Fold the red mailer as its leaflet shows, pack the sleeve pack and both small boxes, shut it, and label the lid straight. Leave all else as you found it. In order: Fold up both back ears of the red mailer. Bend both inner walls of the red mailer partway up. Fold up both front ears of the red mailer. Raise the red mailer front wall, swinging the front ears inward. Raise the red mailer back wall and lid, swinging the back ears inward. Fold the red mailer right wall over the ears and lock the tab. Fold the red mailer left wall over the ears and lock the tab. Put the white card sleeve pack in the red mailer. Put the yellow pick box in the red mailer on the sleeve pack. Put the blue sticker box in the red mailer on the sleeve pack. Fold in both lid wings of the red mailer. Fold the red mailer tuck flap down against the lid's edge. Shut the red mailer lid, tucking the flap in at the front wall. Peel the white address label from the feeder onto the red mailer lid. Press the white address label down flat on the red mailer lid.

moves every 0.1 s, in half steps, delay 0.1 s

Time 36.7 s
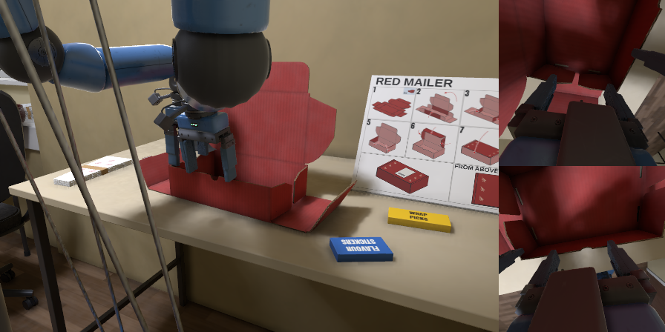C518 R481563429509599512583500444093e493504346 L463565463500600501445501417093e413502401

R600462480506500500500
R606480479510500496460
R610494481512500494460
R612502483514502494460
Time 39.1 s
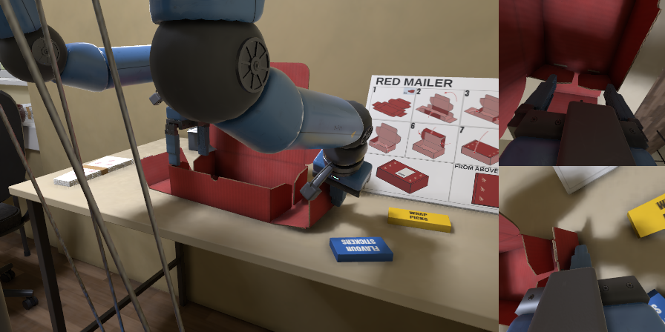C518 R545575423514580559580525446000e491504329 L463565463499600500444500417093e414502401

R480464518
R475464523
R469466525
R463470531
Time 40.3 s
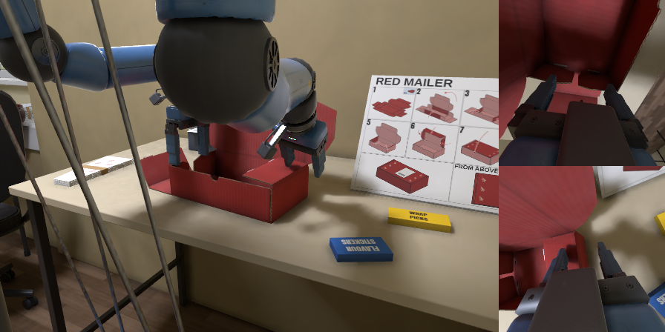C518 R529561433522581554582514445066e493504327 L463565463499600500444500417093e414502401

R496514508486500482500
R496526510490500488500
R494542510494500494500
R494552510
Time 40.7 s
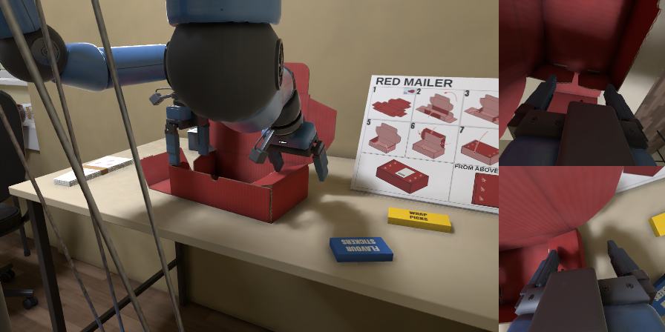C518 R527564434530583547583501444094e494504330 L463565463499600500444500417093e414502401

R496554508500500500460
R500554504498500500460
R504550502498500498460
R504530504
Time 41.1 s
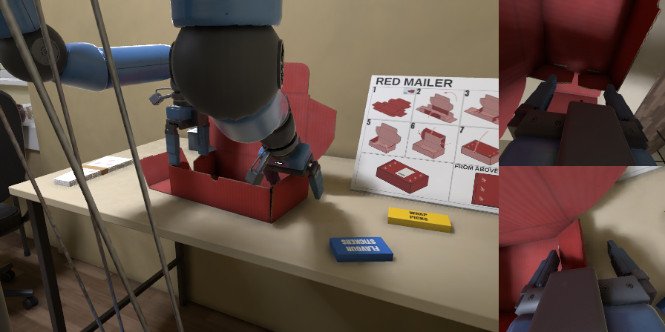C518 R526576435531583547583501444092e495504333 L463565463499600500444500417093e414502402

R504518504498500500460
R506516502498500500460
R508514502500500500460
R510512500500500498460
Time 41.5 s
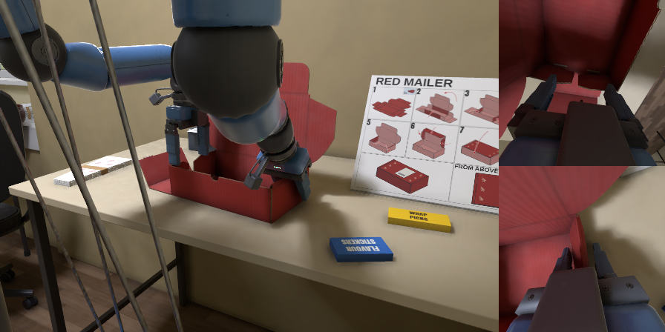C518 R525577436531583546583500444035e495504334 L463565463500600500445500417093e414501402

R512512500500500498472
R508510502
R506508504
R506506504
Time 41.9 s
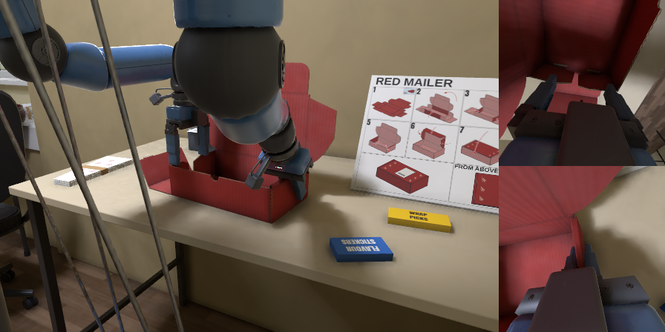C518 R526577435530584546583500444014e495504334 L463565463499600500445500417093e414502402

hold
hold
hold
hold
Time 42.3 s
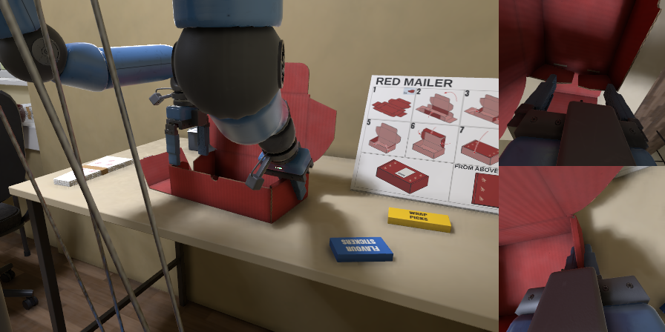C518 R526578435531583546583500444013e495504334 L463565463499600500445500417093e414502402

R504504506
hold
hold
hold
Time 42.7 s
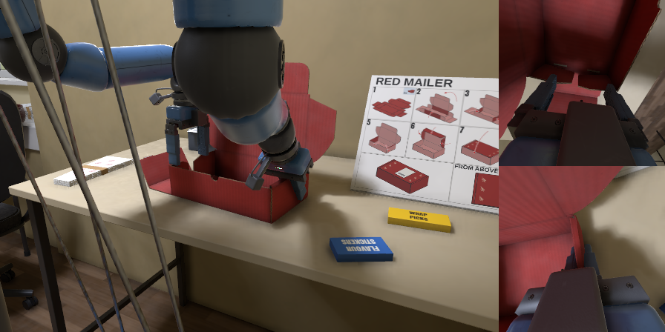C518 R526578435531583546583500444012e495504334 L463565463499600500445500417093e414502402

hold
L492492514498496498460
L485462524500488496460
L483460528502472490460
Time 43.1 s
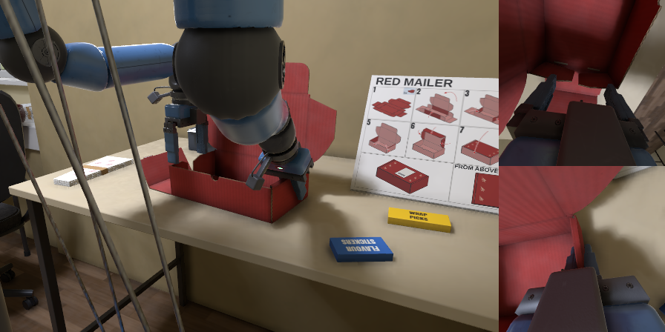C518 R526578436531583546583500444012e495505334 L462563465500600500447500415094e413502402

L483478524502456486460
L479492523500448484460
L477496525500446484460
R500504498502500500500 L477498529500446484460
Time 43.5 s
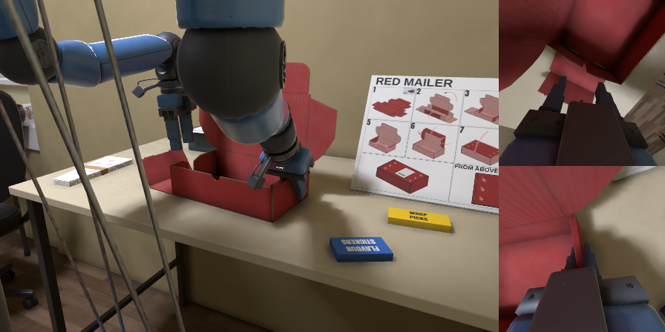C518 R526578436531583546583500444012e495505334 L457558470511599502478504403054e410502401

L479498531502448484460
L477498529502448484460
L475498527500448484500
L475498529500448484500
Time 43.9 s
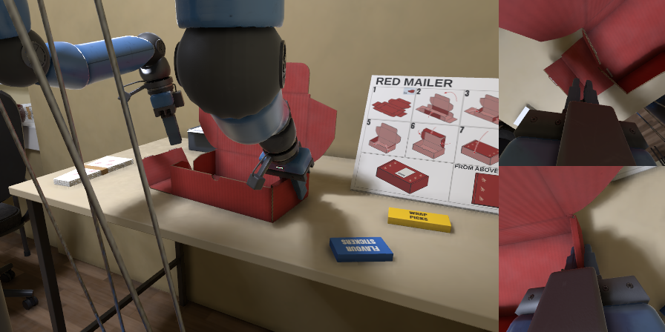C518 R526578436531583546583500444012e495504334 L453558476520598508514505401011e407503399

L477496529502448484500
L477498529502448484500
L477502527500446484500
L479504527500446484500
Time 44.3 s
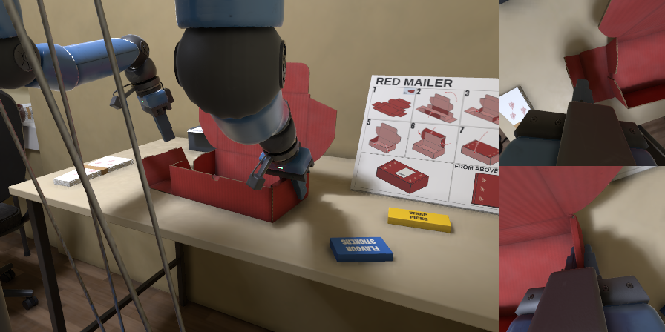C518 R526578436531583546583500444012e495504334 L446557483528594519556500417000e404503397

L481508524502450484500
L481524526506458484500
L481544532512470484500
L489568530518482484500
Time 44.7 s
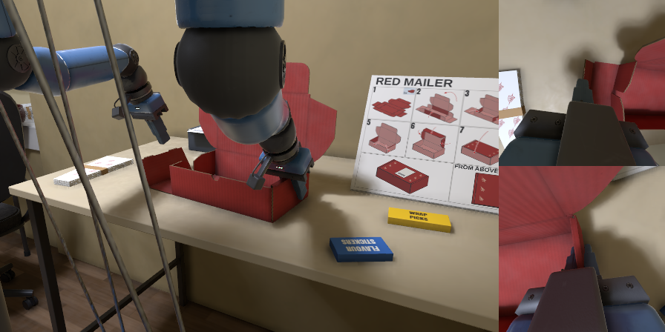C518 R526578436531583546583500444012e495504334 L442561489531590531581493441000e402504394

L501586522520494484500
L514576502510498484500
L524552487498500484500
L530530481490502482500
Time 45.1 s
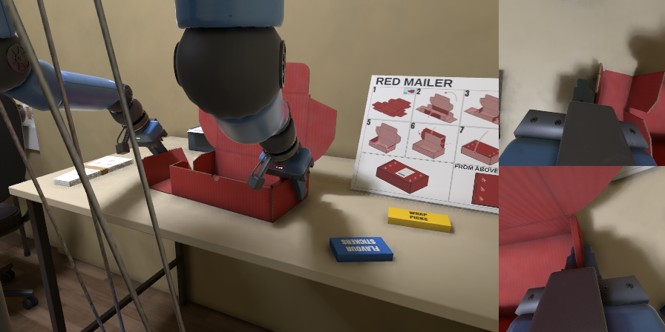C518 R526578436531583546583500444012e495504334 L442576492538583541583488445000e402504394

L530518481488500480500
L528508481492500488500
L526502481
L520496484
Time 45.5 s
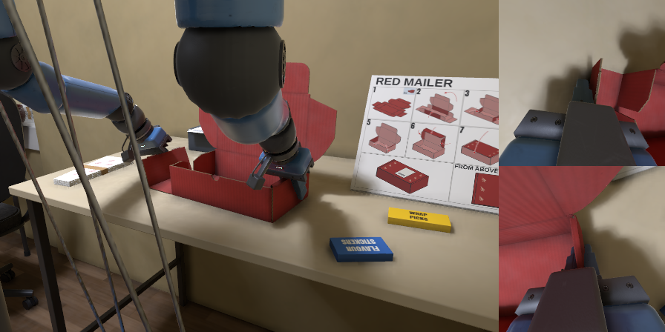C518 R526578436531583546583500444012e495504334 L449579488548580535581475447000e402504395

L514488488
L514476492
L514466492
L518462488
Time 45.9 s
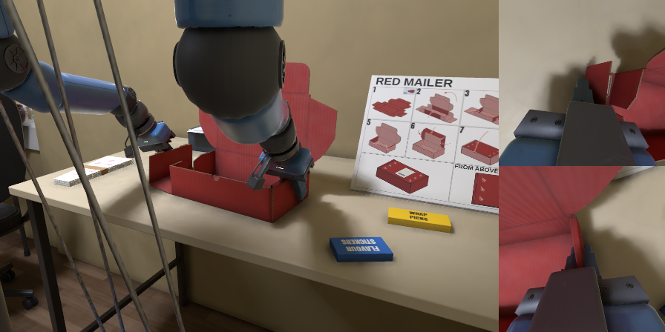C518 R526578436531583546583500444012e495504334 L451575486548581535581475447000e402504393

L522460485
L528462481
L535464477
L539468473
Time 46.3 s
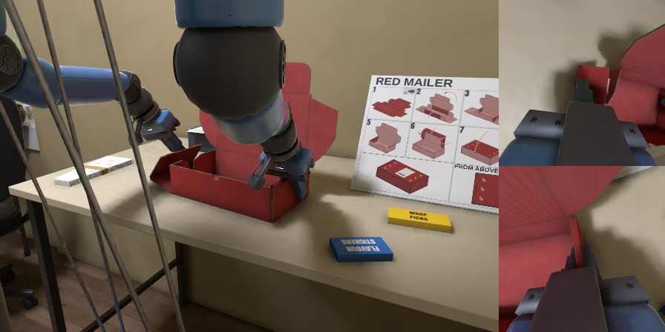C518 R526578436531583546583500444012e495504334 L456567483548581535581475447000e401504389

L543472473500500498540
L543482471500500498540
L539490475500500500540
L526498483504502506540
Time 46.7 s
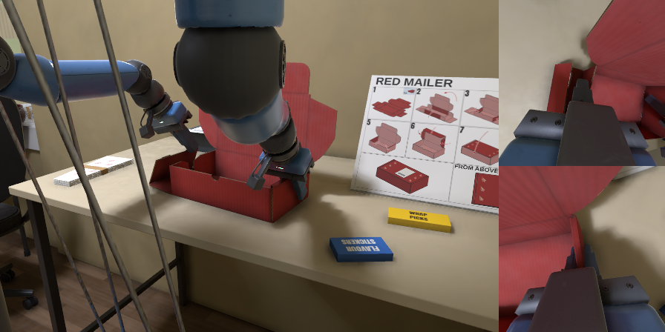C518 R526578436531583546583500444012e495504334 L465562477548580535581475447000e401504386

L514502494508502512540
L506502498510500516540
L506502498512500518540
L506506498512500518540
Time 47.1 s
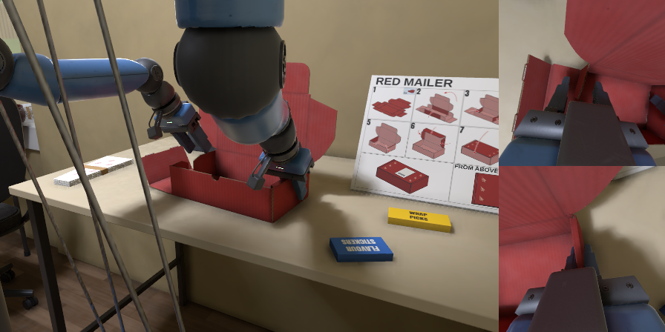C518 R526578436531583546583500444012e495504334 L468562475540582540582486445054e400504385

L506510498512500518533
L506524496508500514500
L508538496504500508500
L506548496
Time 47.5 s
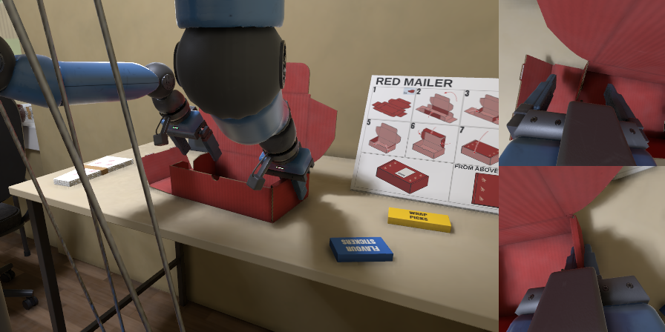C518 R526578436531583546583500444012e495504334 L469566474531583547583500445094e401504386

L506552496500500500460
L504548498500500500460
L500538500500500500460
L500524500500500500460
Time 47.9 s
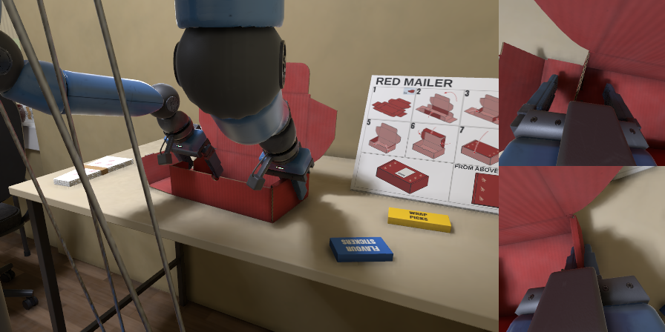C518 R526578436531583546583500444012e495504334 L470577473530583547583501445081e403504388

L500514500500500500460
L500506500500500500460
L500502500500500500460
L500498502500500500467
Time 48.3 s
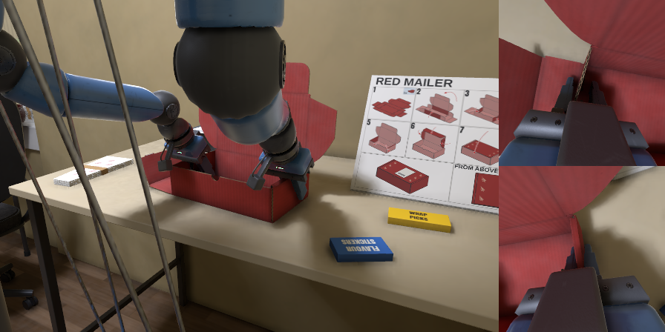C518 R526578436531583546583500444012e495504334 L470579473530583547583501445026e403504388

hold
L500496500
L500496500
L500496500
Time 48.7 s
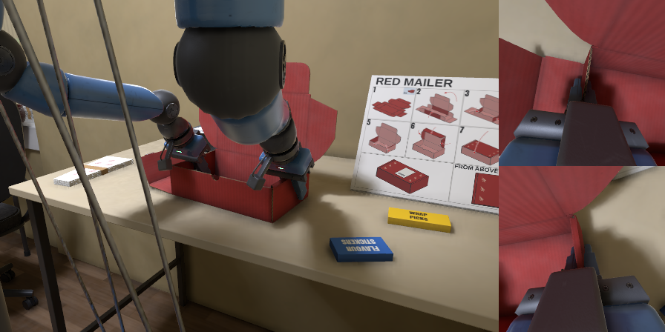C518 R526578436531583546583500445012e495504334 L470579473530583547583501445007e403504388

hold
hold
L502498502
hold
hold
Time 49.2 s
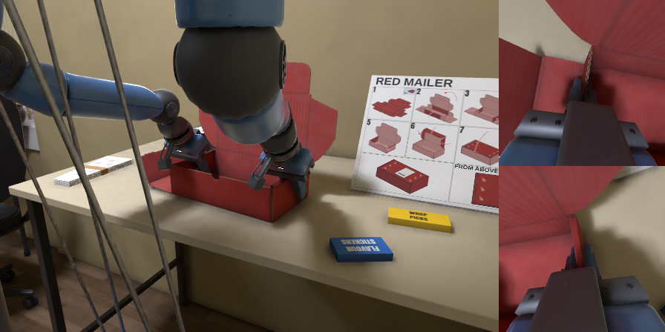C518 R526578436530583546583501444012e495504334 L470579473530583547583501445007e403504388

R502506500496500492507 L500502500498500500507
R504508500492500486500 L500504500
R504514498494500486500 L500504500
R504522498
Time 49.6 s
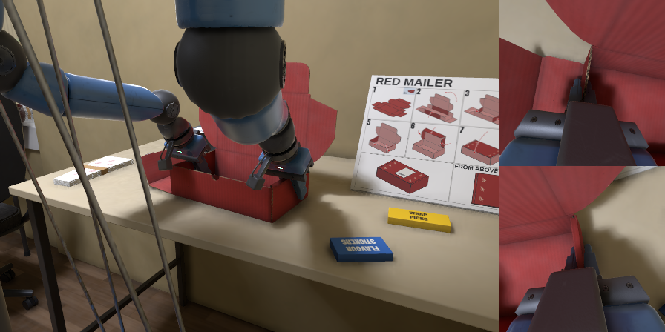C518 R526578436532583545583498445013e495504334 L470579474531583547583500445007e403504388

R504528498
R504532498496502494507
R504534498
R504534500500502494507 L502502500500502500500
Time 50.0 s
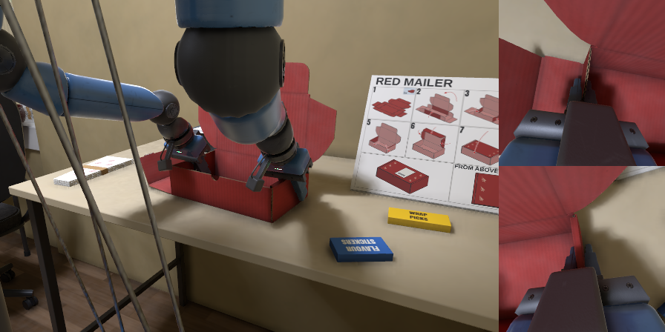C518 R526579436534583544583495445015e495504336 L470579473531583547583500445007e404504389

R504532500
L502500502
hold
hold
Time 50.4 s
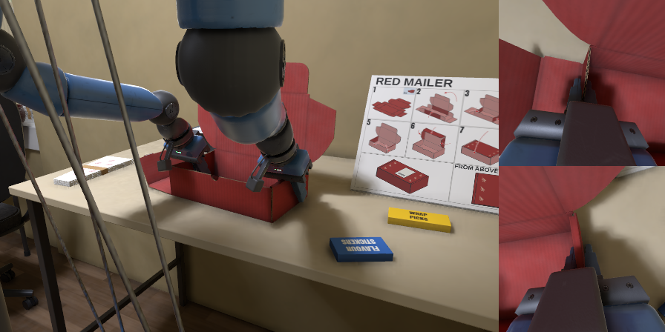C518 R526579436533584543584495445015e496504336 L470579473531583547583500445007e404504389

R506530500502502492500
R506530500502502492517
R506530500500502490500
R506530500500502488500
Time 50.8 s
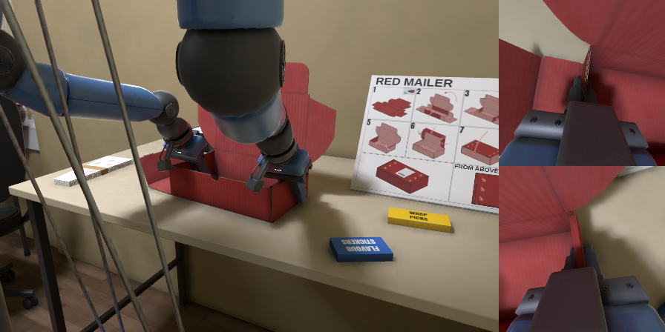C518 R526579435533584543584495445015e496504336 L470579473531583547583500445007e404504389

R508530500498502484500
R508530500498504484500
R506530500500504486500
hold
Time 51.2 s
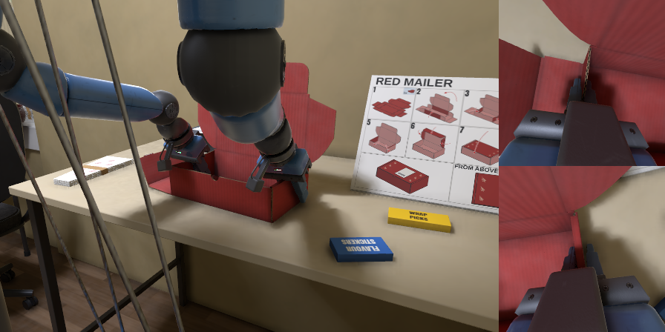C518 R527579435535584541584490447027e496504337 L470579473531583547583500445007e404504389

hold
R506528502
hold
hold
R504518502506506494500
